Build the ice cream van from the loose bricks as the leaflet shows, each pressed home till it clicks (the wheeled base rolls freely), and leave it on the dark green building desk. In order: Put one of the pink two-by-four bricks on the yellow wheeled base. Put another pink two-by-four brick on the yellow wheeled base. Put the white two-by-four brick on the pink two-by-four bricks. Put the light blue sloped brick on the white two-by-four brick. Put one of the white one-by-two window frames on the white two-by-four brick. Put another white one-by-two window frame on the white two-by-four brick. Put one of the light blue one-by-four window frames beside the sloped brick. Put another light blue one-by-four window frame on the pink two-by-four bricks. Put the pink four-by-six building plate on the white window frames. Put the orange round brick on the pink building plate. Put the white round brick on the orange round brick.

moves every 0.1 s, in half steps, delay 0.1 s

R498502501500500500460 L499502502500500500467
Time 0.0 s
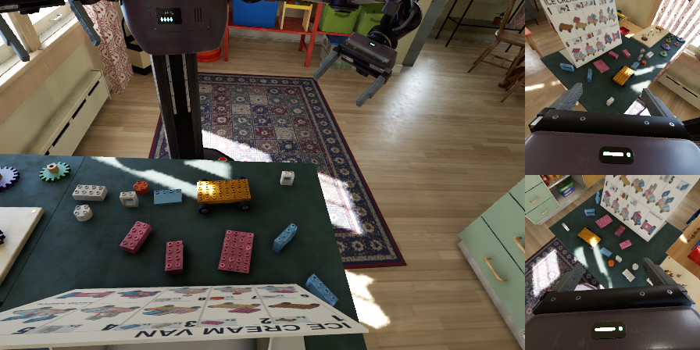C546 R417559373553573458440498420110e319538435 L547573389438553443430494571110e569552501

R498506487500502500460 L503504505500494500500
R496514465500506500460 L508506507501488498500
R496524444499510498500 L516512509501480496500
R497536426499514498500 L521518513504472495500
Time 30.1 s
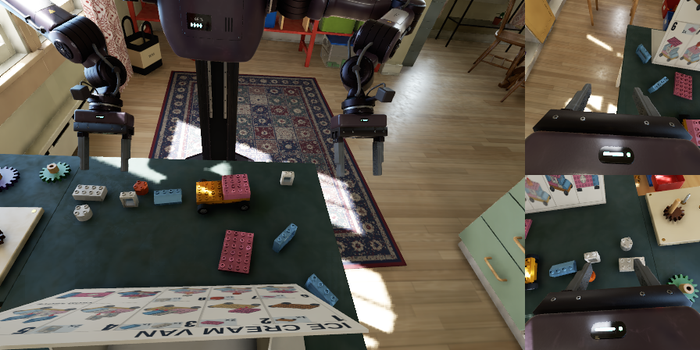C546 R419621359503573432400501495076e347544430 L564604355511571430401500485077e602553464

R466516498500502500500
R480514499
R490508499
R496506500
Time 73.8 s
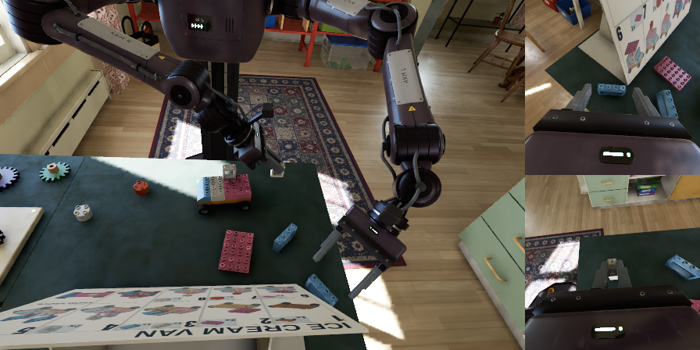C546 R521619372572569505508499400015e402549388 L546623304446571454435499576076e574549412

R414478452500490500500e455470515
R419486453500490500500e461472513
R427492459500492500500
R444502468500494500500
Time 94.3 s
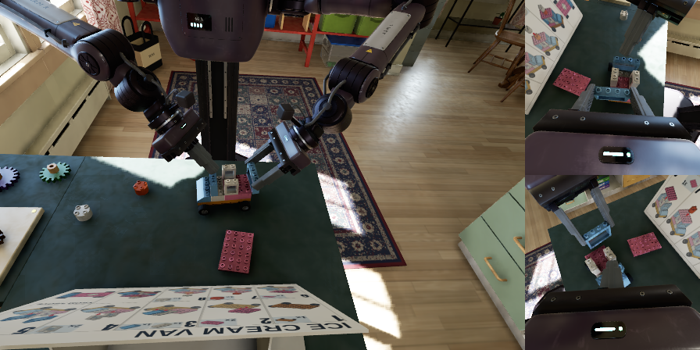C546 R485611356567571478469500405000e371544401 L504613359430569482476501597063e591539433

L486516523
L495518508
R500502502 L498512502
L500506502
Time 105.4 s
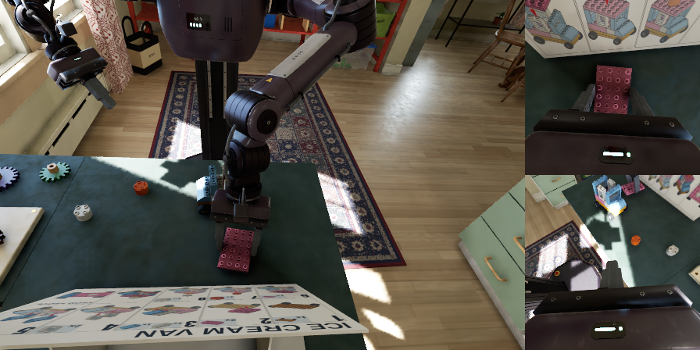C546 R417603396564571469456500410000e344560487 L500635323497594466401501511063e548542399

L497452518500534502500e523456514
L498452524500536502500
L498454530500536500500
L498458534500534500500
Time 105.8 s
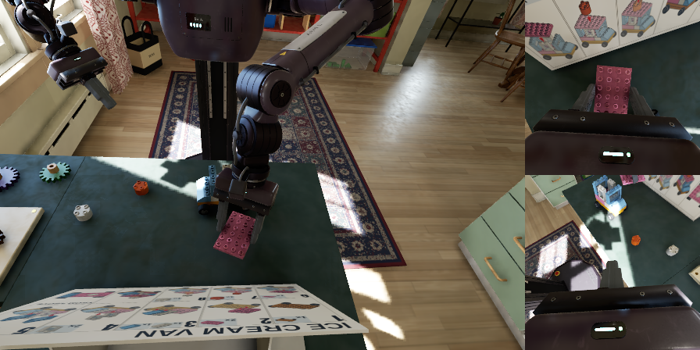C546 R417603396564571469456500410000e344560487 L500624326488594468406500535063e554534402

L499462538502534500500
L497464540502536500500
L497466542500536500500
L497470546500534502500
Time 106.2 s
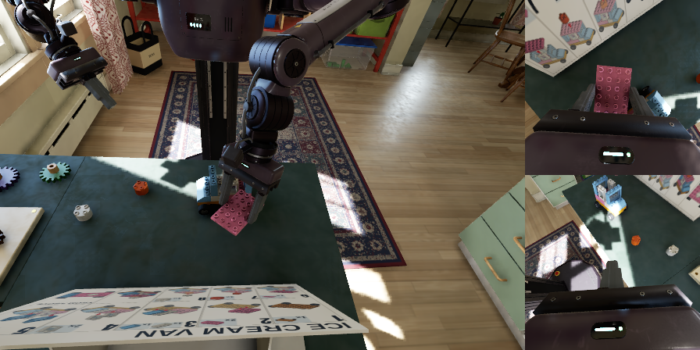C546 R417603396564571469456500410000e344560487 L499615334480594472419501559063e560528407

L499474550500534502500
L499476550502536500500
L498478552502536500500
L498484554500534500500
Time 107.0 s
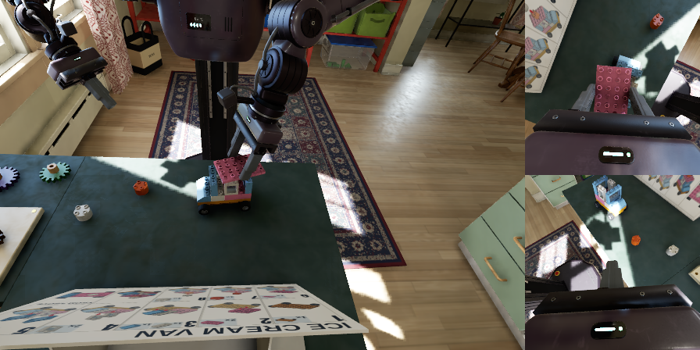C546 R417603396564571469456500410000e344560487 L497606356469594486462501592063e572522417

L500526522502522500500e496496498
L499524510500516500500
L500520506
L502518504
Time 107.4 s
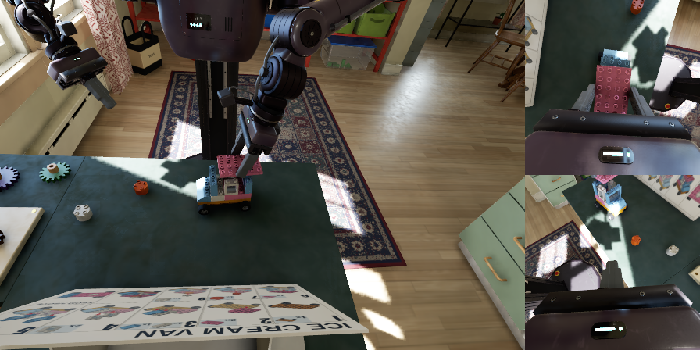C546 R417603396564571469456500410000e344560487 L497610362467594493479500598063e572522417

L502512502
hold
hold
hold
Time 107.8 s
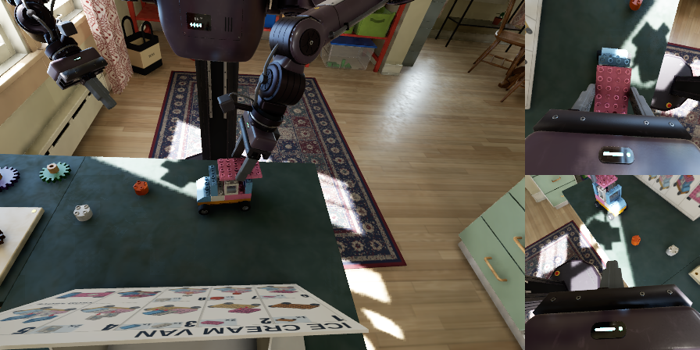C546 R417603396564571469456500410000e344560487 L497613362467594493480500598063e572523416

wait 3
L496502500
L488504499
L484504499
L486504499
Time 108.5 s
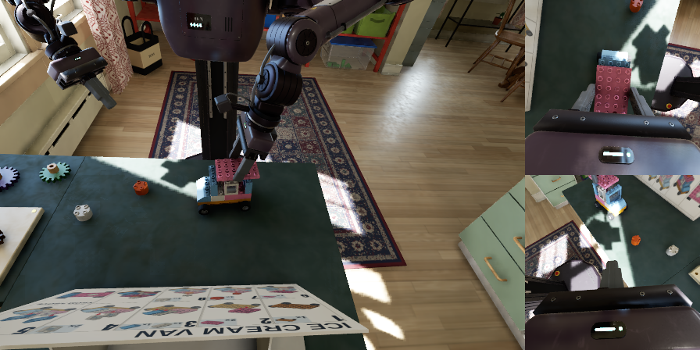C546 R417603396564571469456500410000e344560487 L495613361467594493480500598063e571524415

L490504499500502502500
L492504501
L494504500
L496504500
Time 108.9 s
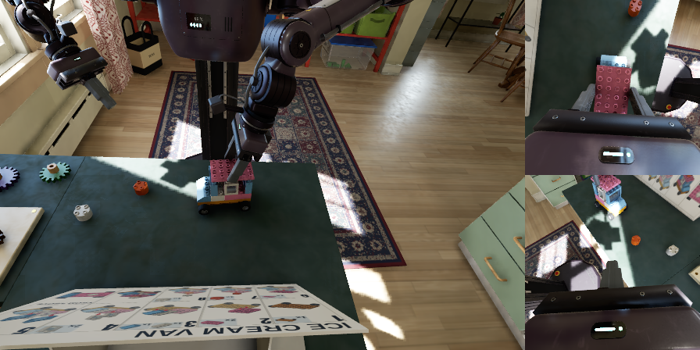C546 R417603396564571469456500410000e344560487 L492614361466594494481500598063e569524414

hold
L500504502
hold
L502504502
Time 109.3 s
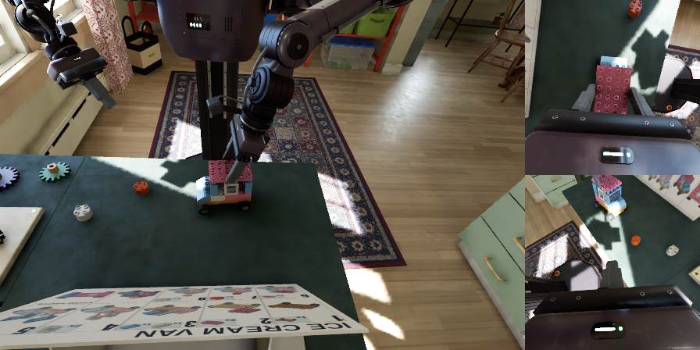C546 R417603396564571469456500410000e344560487 L492614361466594493481500598063e569524413

L502504502
L502504502
L502504502
L502506502
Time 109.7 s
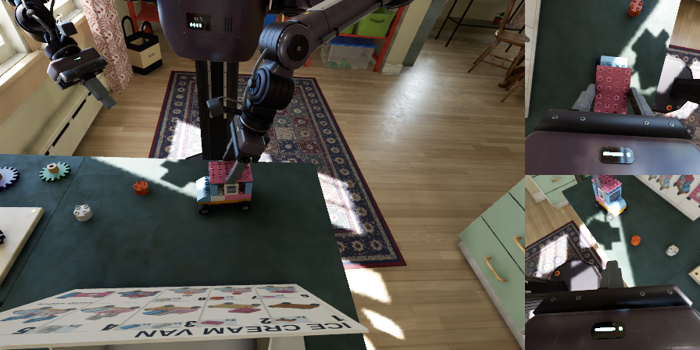C546 R417603396564571469456500410000e344560487 L492615361466594493481500598063e569525413

L502506502
L502508504
L502512504
L502518504500500498500
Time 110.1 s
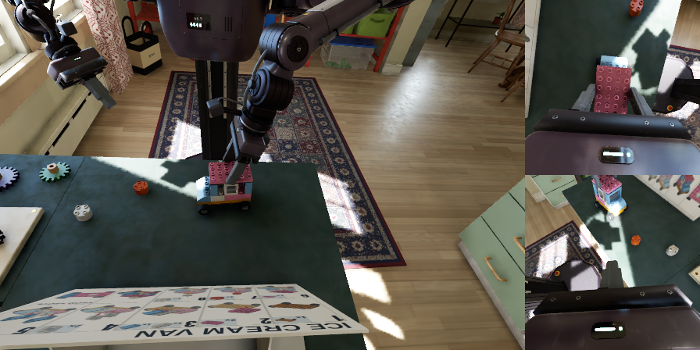C546 R417602396564571469456500410000e344560487 L492615361466594493481500598063e569525413

L502524504
L504530504
L504536504
L506540504
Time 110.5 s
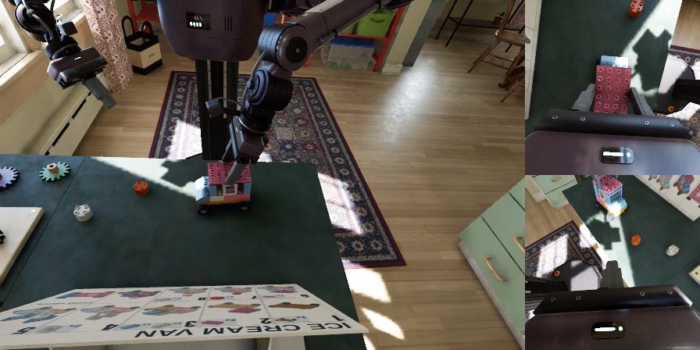C546 R417602397564570469456500410000e344560487 L491616361466594492481501598063e568525412

L508544503
L508546503504500494500
hold
L510542505
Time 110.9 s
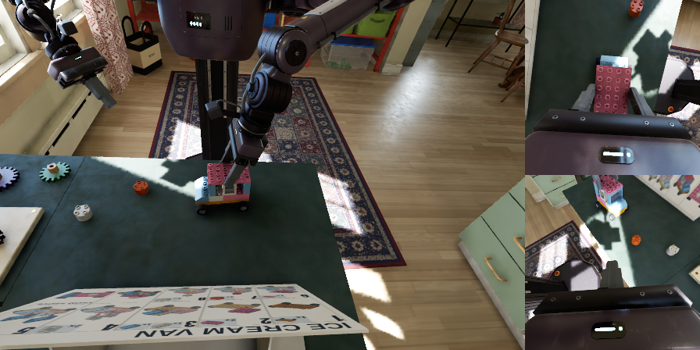C546 R417602397564570469456500410000e344559486 L491617361466594493481501598063e568526412

L510528505502498498500
L510516505
L506512504
hold
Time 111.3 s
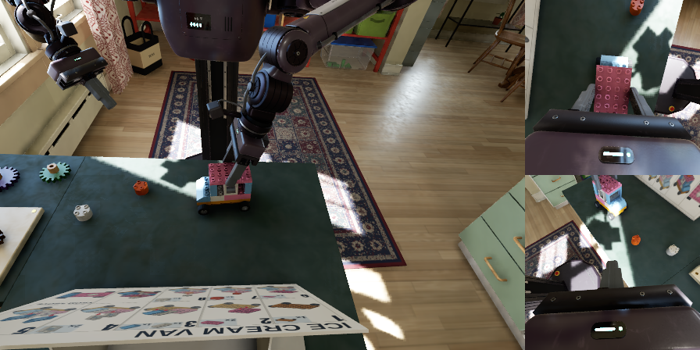C546 R417603396564571469456500410000e344560486 L492617361466594492481501598063e569526412

hold
hold
hold
L504508502502500500500
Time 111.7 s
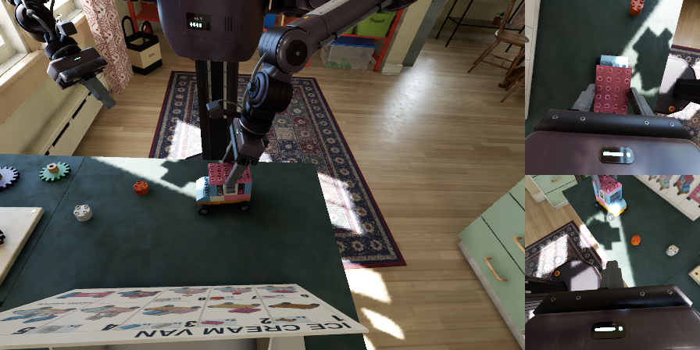C546 R417602396564571469456500410000e344560487 L491617361466594492481501598063e569526412

L502504502500500500510
L500504502500500500508
hold
L502502502
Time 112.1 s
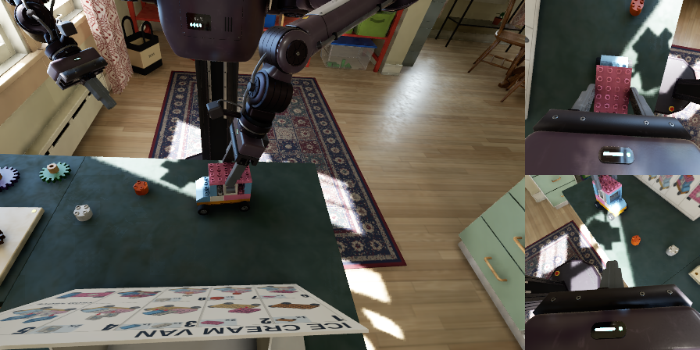C546 R417603396564571469456500410000e344560487 L491617361466594492481501598063e569526412

hold
hold
L502502502
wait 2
L502482504498500502500
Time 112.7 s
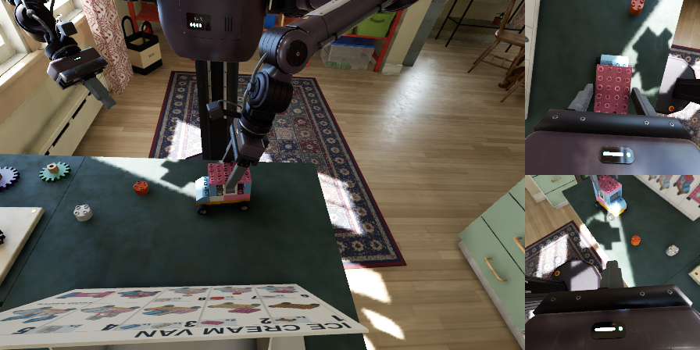C546 R417602396564571469456500410000e344560487 L492617361466594492481501598071e569526412

L494464506498498504474
L457470509499494512500e496488502
L414488510497494518500
L396502509495492520500
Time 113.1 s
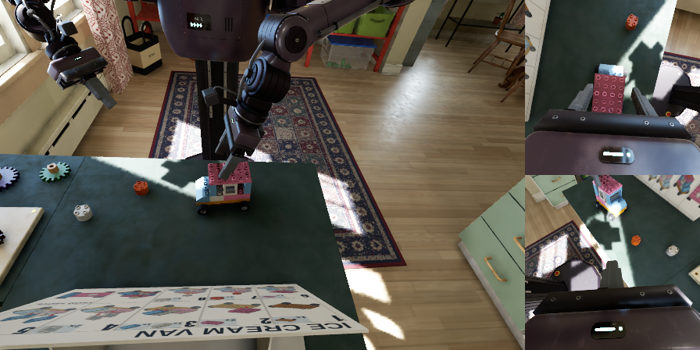C546 R418602396564571469456500410000e344560487 L485611362460591490478501598067e569524414

L390510510494490522500
L392520509494492524500
L396526509494492524500
L404534507494492522500
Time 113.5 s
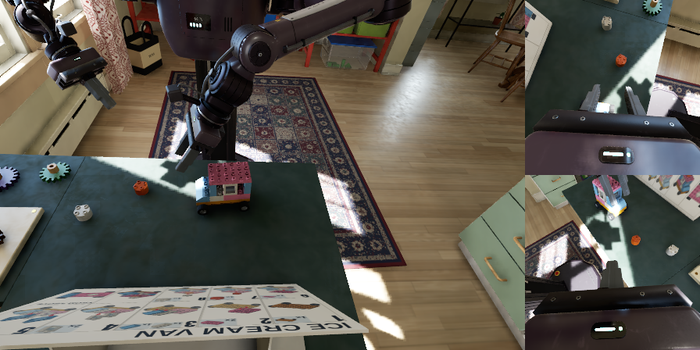C546 R417603396564571469456500410000e344560487 L460614363447583484472501596045e563531407

L416538502493492521500e462540475
L438538500495494516500
L460534499495494512500
L478528500497496508500
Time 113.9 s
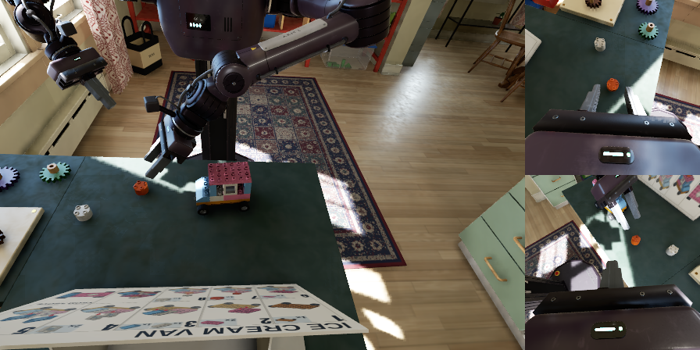C546 R417603396564571469456500410000e344560487 L444621363437575478467500594045e554541401

L490520499498498506500
L496512498
hold
hold
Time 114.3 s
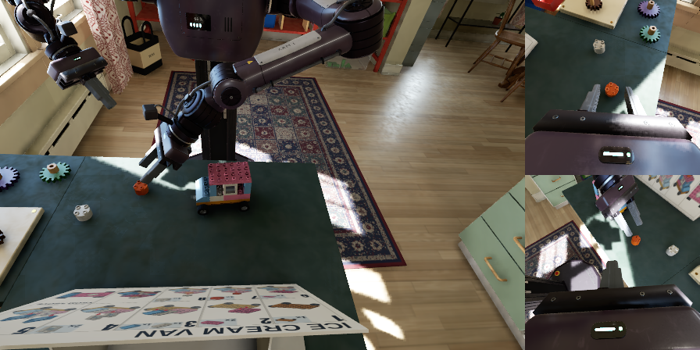C546 R417602396564571469456500410000e344560487 L441625363435572476465500594045e553546400

hold
L496516500498500500500
L488532497
L484542495
L484542495
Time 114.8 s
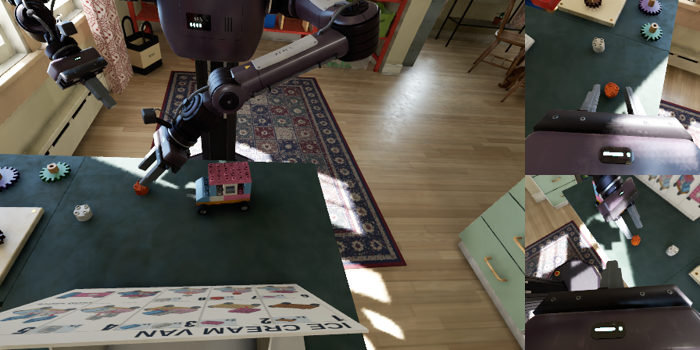C546 R417603396564571469456500410000e344560487 L440628362435572476465500594045e551548399

L488534497
L492522499500500502460
L498514498500500500460
L500508502500500500460
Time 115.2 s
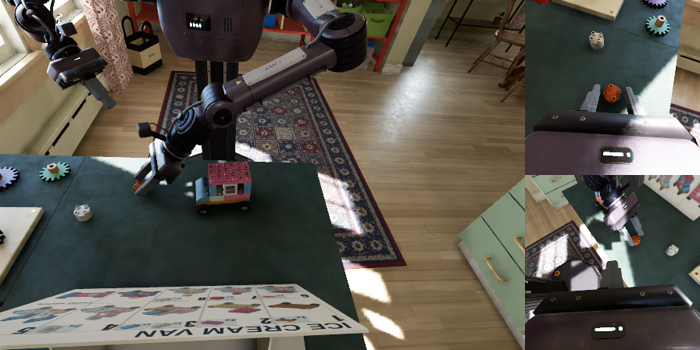C546 R417603396564571469456500410000e344560487 L436636361435572476465500594045e547553398

hold
L502500502500500500464
hold
hold
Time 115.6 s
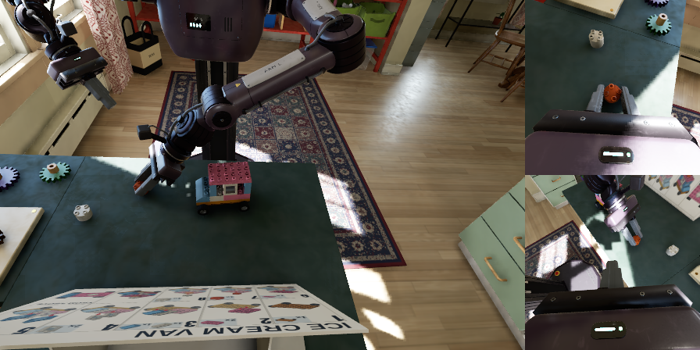C546 R417603396564571469456500410000e344560487 L436636361435572476465500594031e546554398

L500502502
hold
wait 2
L506478502500498500500
L512452501500494500500
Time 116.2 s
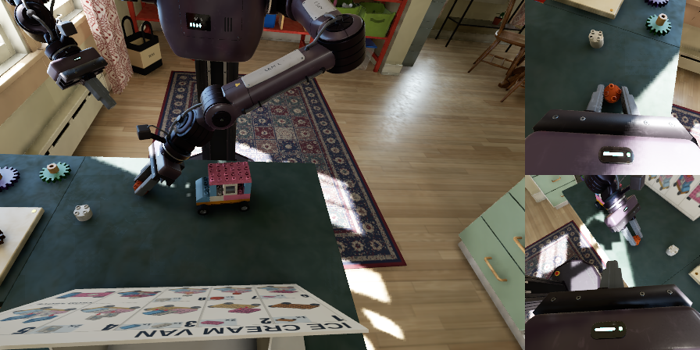C546 R417603396564571469456500410000e344560487 L436636361435572476465500594031e546554398

L536436500500490500500
L560430498498486500500
L578432499500484500500e568444531
L588436500500484500500
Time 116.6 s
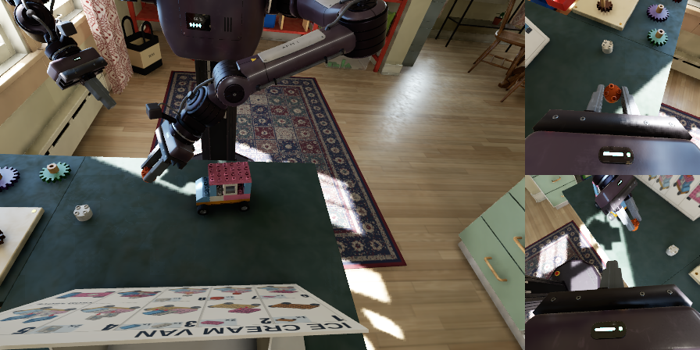C546 R417603396564571469456500410000e344560487 L446621361437572470457501590031e555546401

L594444500500484500500
L596450499500482500500
L600456499500482500500
L602462499500484500500
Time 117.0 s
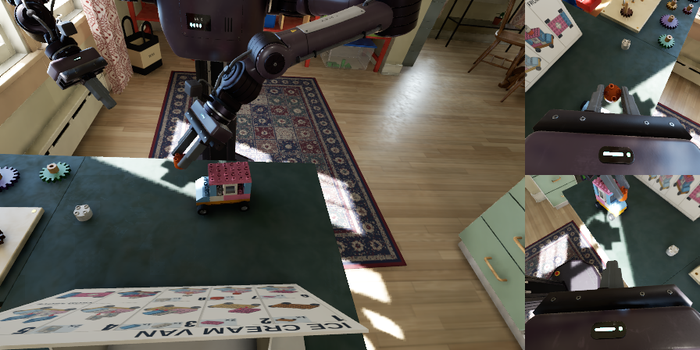C546 R417603396564571469456500410000e344560487 L467609360442572461445501584031e572538411

L600474501502484500500e567486572
L594488500500484500500e557492568
L570510499500488500500
L544526501500492500500
